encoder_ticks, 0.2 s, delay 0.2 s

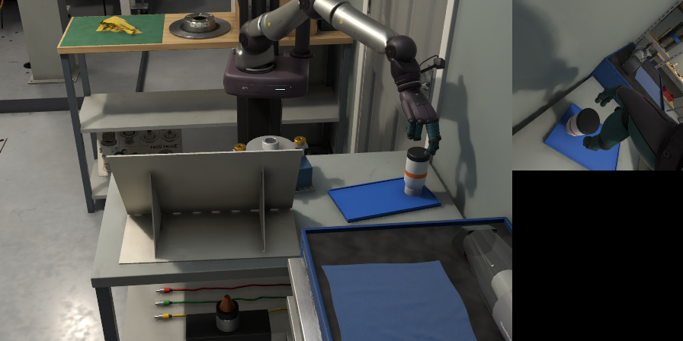R joints -41 57 -7 38 -4 49 16, 659 467 159, 0 0 -100, 91 42 0, 72, tips 15 3 124, 23 90 125, 7 90 125, -10 40 66, -21 39 60. Torso joints 644. Base. Camera 2093 168 958, -84 -7 -53, -8 100 0
1580,2697,1971,2486,2006,2600,2228,72,15,3,124,23,90,125,7,90,125,-10,40,66,-21,39,60,644,0,0,2048

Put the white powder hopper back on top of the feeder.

1578,2710,1969,2511,2004,2562,2235,72,14,3,124,23,90,125,7,90,125,-10,40,65,-21,39,59,644,0,0,2048
